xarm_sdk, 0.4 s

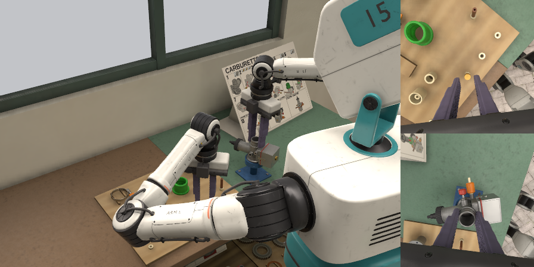R 545 -25 142, -1 0 -100, -96 -30 0, 34. L 398 216 81, 0 -1 -100, -50 -86 1, 29. Base. Camera -437 557 914, 78 -30 -55, -36 -93 1
right.set_servo_cartesian([544.8, -24.8, 141.7, 179.7, 0.2, -72.8])
right.set_gripper_position(227)
left.set_servo_cartesian([397.6, 216.1, 80.6, 179.6, 0.1, -30.2])
left.set_gripper_position(195)
base.move(0.0, 0.0, 0.0)

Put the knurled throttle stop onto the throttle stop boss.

right.set_servo_cartesian([544.7, -24.8, 141.6, 180.2, 0.3, -65.3])
right.set_gripper_position(0)
left.set_servo_cartesian([397.6, 216.1, 80.7, 179.6, 0.0, -30.3])
base.move(0.2, -0.1, 0.0)
